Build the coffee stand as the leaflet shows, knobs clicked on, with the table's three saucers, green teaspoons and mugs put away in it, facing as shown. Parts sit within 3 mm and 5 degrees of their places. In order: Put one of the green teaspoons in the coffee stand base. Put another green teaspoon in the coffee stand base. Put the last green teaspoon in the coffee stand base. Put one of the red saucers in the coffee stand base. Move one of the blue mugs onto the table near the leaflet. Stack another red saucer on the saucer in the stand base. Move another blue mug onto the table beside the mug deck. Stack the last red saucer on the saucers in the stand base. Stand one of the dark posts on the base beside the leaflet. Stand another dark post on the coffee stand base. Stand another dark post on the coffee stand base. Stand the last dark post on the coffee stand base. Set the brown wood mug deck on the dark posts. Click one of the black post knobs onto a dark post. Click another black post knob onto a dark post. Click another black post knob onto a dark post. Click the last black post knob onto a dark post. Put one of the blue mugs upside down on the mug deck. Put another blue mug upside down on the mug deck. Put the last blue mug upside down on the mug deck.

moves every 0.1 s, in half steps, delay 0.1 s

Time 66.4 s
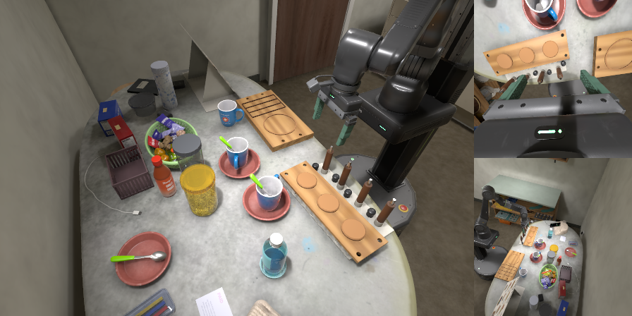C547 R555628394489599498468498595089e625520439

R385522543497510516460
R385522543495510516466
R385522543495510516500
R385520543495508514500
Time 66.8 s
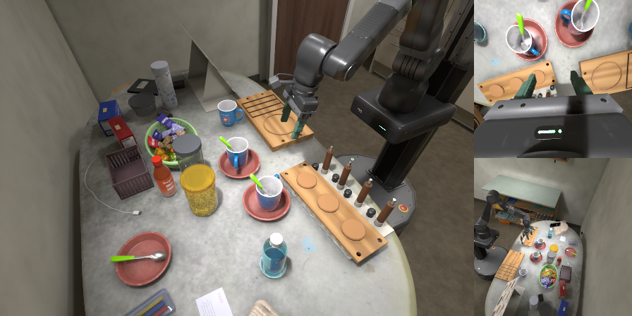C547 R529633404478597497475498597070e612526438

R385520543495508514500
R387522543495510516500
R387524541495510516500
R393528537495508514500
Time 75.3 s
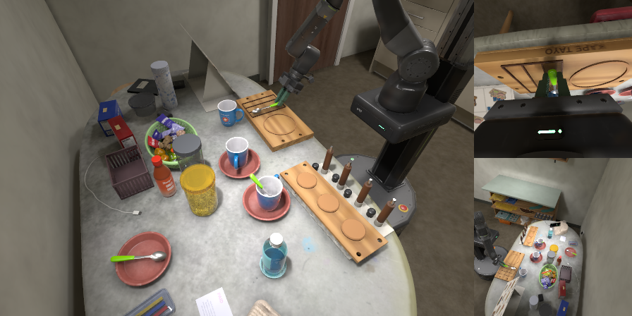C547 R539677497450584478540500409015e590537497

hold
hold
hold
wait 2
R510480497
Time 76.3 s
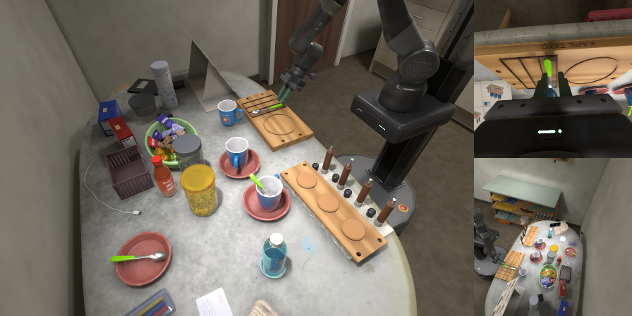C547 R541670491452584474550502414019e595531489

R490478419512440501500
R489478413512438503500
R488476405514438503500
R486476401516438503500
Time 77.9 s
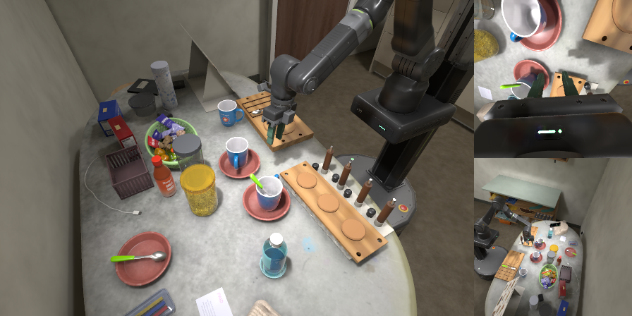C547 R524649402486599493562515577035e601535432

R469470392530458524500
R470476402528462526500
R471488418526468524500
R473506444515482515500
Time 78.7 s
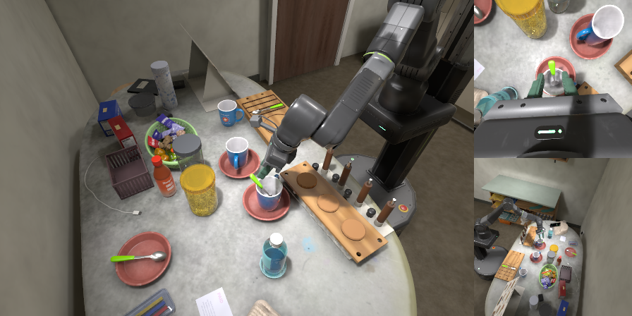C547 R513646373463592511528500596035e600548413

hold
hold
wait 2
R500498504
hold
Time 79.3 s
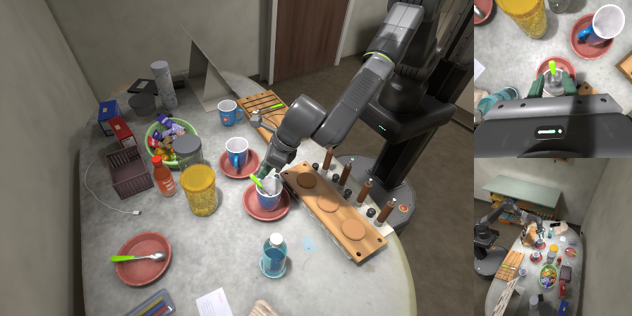C547 R513646373463592511528500596035e600547413

hold
hold
R494514504500498502500
R488530505500496502500
R484540505500496500500
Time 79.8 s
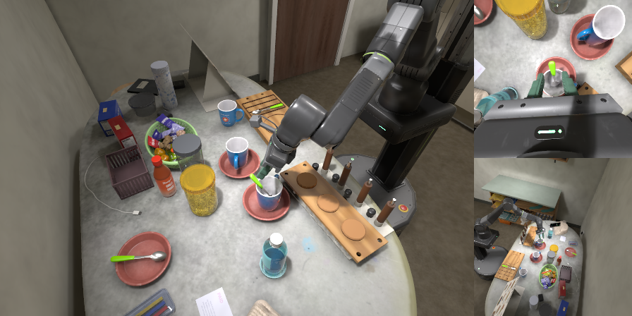C547 R512649373462592511527500596035e599549413

R484542505500496500500
R486534505
R492522505
R496508502
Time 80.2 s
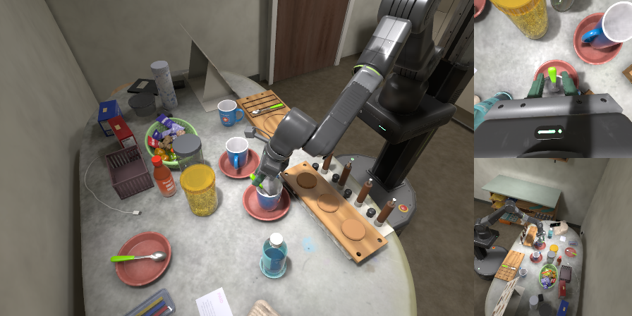C547 R509657374462592510525500597035e595554411

R500502502
hold
R502498502500500500496
hold
hold
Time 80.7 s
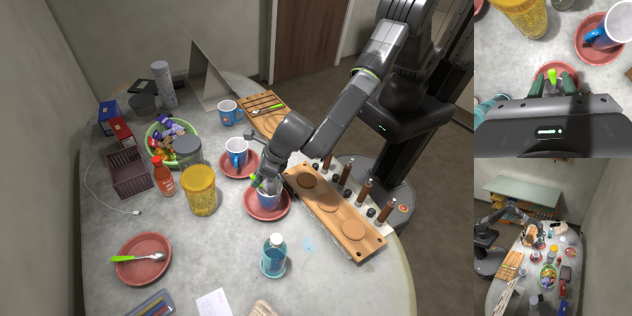C547 R509658374462592510525500597035e595554411

hold
R500498502500500500496
R500498502500500500496
R502500502500500500496
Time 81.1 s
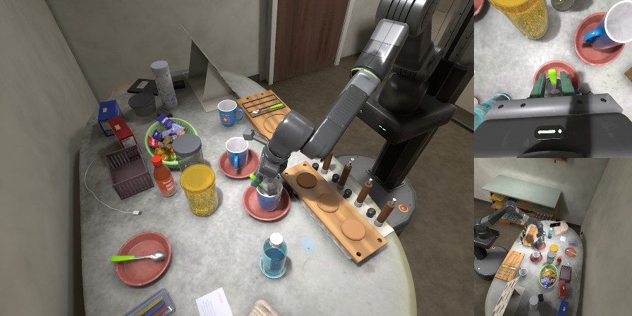C547 R508658374462592510525500597027e595554411

R502498502500500500496
R502498502498500500496
R500498502498500500496
R500498504500500500496
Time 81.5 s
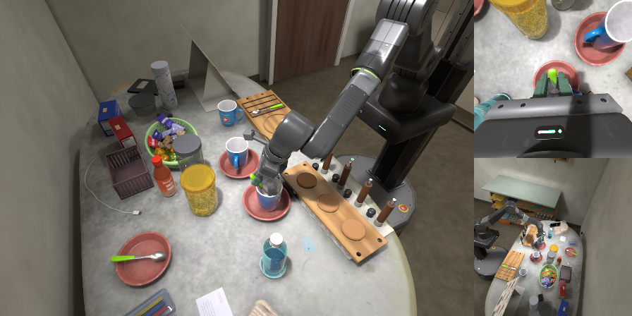C547 R509658374462592510525500597019e595554411

R500498502500500500496
R502498502500500500496
hold
R502498502500500500496
hold
R500498502500500500505
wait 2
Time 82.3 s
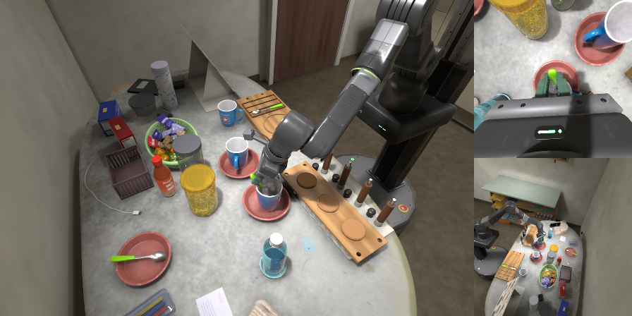C547 R509658374462592510525500597015e595554411

R500480502
R496460502
R494434504
R493416509
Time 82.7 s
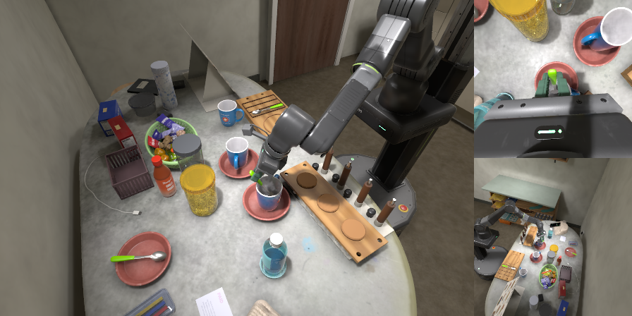C547 R508650374462592510525500597015e596551413

R496404526494510500500
R502404550486522503500
R510426581478538506500
R520452605472550506500
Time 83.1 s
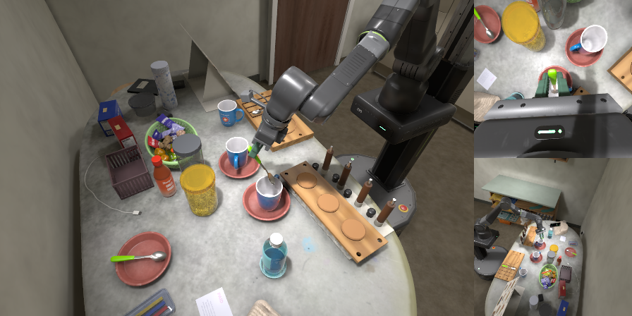C547 R508631385461592507541510591015e602538424

R525470612468554507500
R527478612468554507500
R527484612468554505500
R527488612468554503500
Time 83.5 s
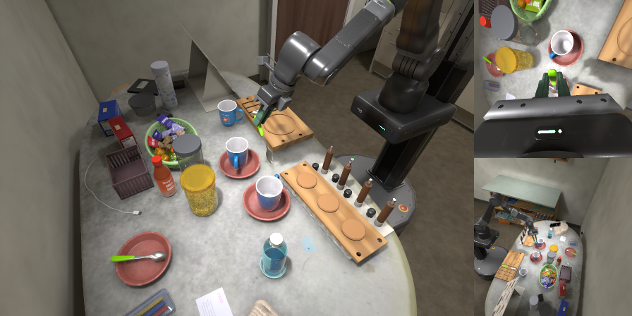C547 R514626409459591501572532561015e611526440

R527492612468552503500
R527496612468552503500
R527496612466554501500
R527498612466554499500
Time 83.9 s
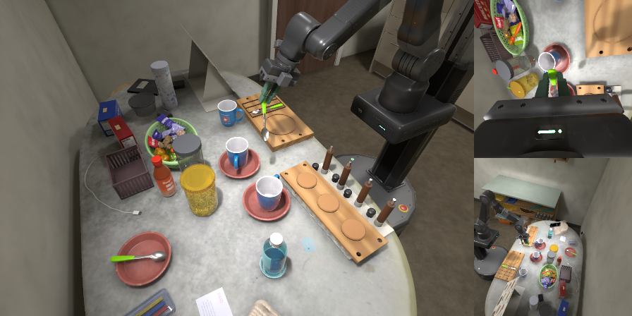C547 R519625434456590494588544517015e618519454

R527500612468552499500
R527504612468552499500
R527514612466552497500
R527526610466552497500
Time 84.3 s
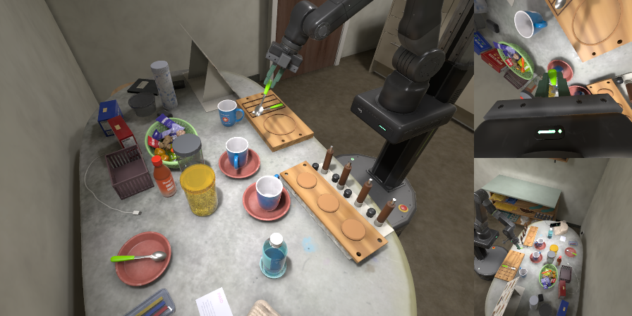C547 R525627459454588488586541470015e623516465

R527542608465550495500
R526556604467548495500
R524572596469544494500
R523584588471540494500
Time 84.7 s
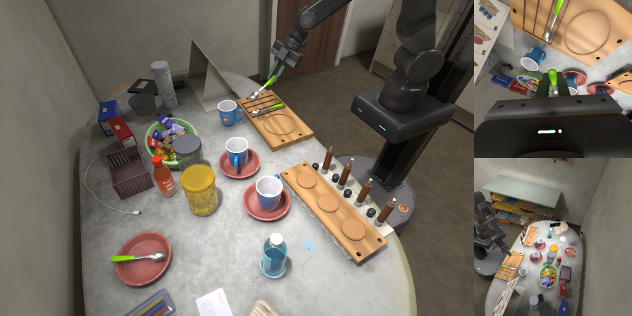C547 R530639482452586483569525432015e617518475

R520592581473538494500
R518594575475536494500
R517592569477530494500
R517586559480526496500
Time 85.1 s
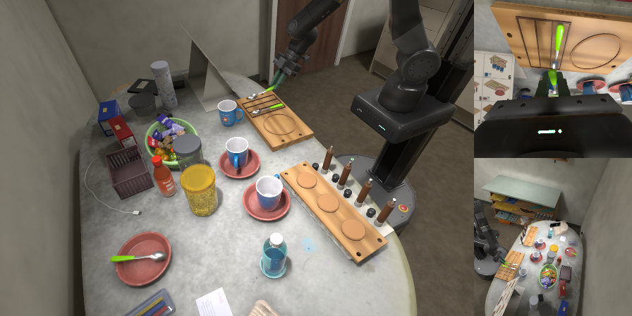C547 R534660500451585479548507413015e601527489

R511568537486518497500
R507548517494508498500
R504524504
R502506500500502500500
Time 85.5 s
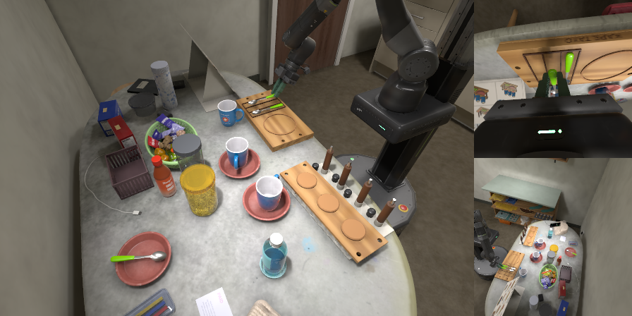C547 R536671505450584478541500409015e593534498

hold
hold
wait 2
R502498496
hold
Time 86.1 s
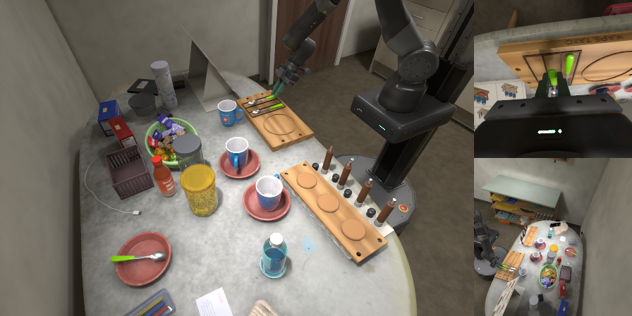C547 R536671505450584478540500408015e593534498

hold
hold
R502514498500498500500
R500528496
R500528498
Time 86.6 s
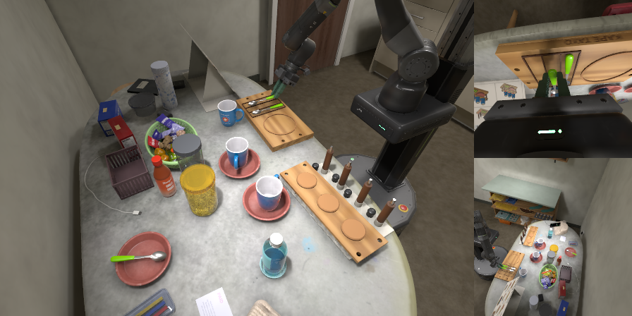C547 R536674505451584478541500409015e591537499

R502520500500500502510
R502510500500500502504
hold
hold
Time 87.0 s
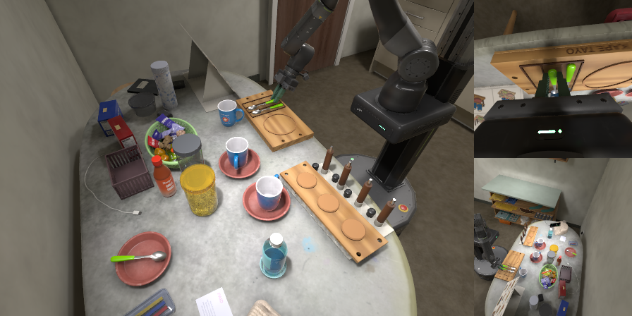C547 R535678505450584478541500409015e589539501

hold
hold
hold
R510482501
R516468501500498500500
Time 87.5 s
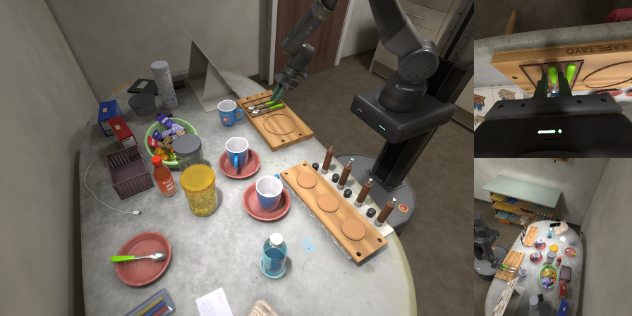C547 R536677505450584477541500409019e590538500

R510464475504488502500
R500470448508476503500
R494480444514462505500
R494488452521448508500
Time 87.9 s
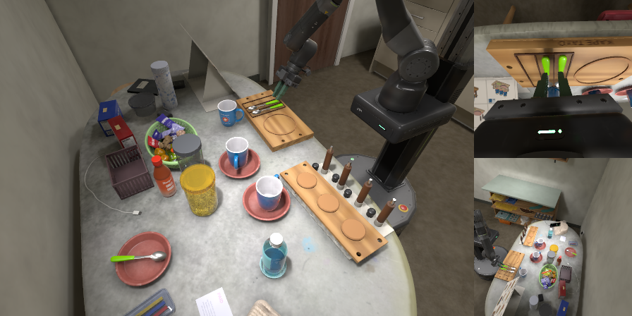C547 R537670498452584475552505415019e594533493

R495490458523442510500
R495492462521442510500
R495494460521442510500
R497494456521442510500
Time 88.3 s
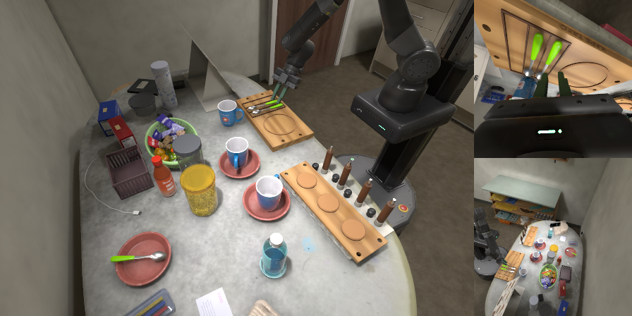C547 R535669489458585469582522447019e593532488

R494492450521442510500
R492490446519442513500
R492490444519440513500
R492490444519440513500
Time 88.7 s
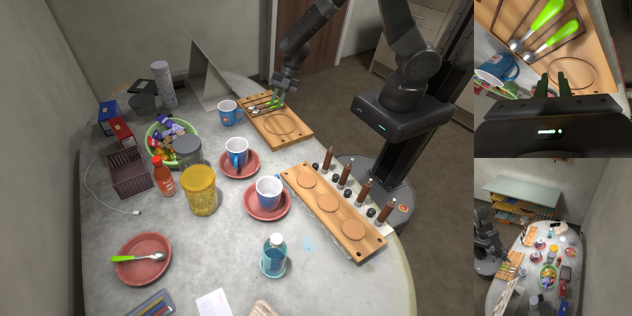C547 R533667478465587465594535493019e592532480

R492490444519442515500
R492490446517442515500
R492490446517442515500
R492492444517442515500
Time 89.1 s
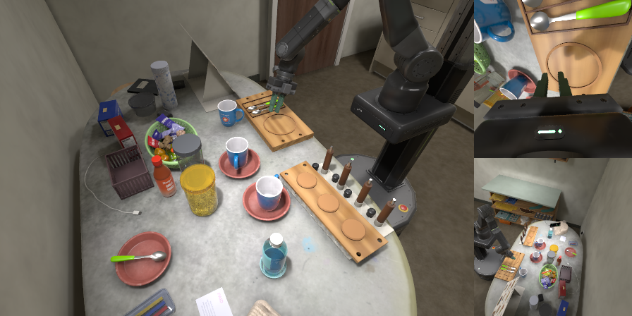C547 R531665466472589464582542540019e592532473

R492492444517440515500
R492490446515440515510
R492490446515442517500
R490490447515442517500
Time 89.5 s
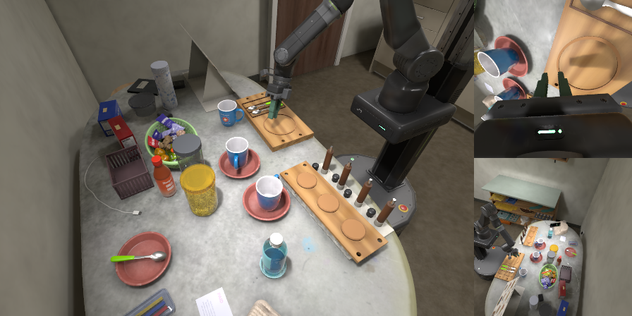C547 R528664454478591464550542576019e592532465

R492492444515442517500
R490492445515442517500
R490490447515442517500
R490490447515440515500
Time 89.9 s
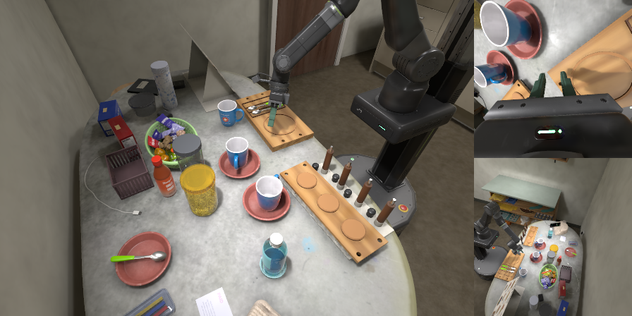C547 R526662441482593467505534594029e592533457

R490490445515440515500
R490490445515442517500
R490490445513442517500
R490490445513442517500
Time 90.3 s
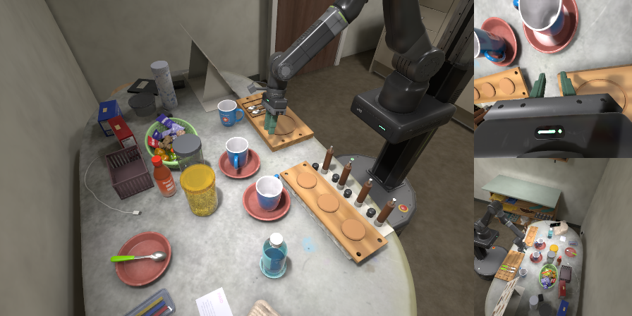C547 R523660429485595471459521589029e593534450

R488492445515442517500
R488490445515440517500
R488490445515440517500
R488490445515442517500
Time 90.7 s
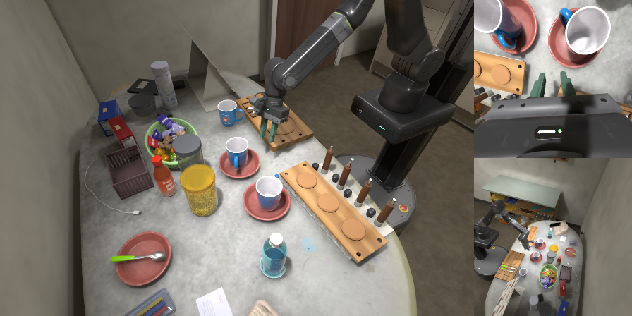C547 R520658417486596476421504562029e593536442

R487490443515442517500
R487490443515442517500
R487490443515442517500
R485488443515442517500
